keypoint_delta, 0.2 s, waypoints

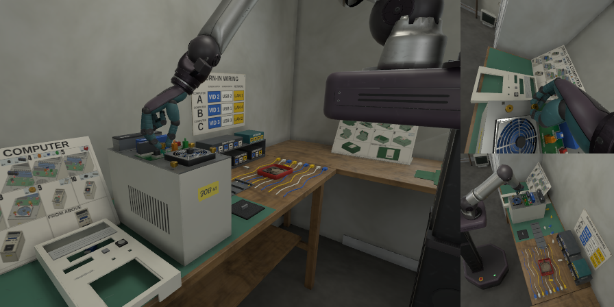R -163 132 589, 1 100 0, -95 1 -31, 7, tips 15 35 124, 24 58 125, 6 57 124, -10 42 56, -22 42 51. Base. Camera 422, 0 26 97, 100 0 0

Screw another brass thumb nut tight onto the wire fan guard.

R500495509482501507512500491t502513496i499494498m500496498r500499501l500500500 B500500500
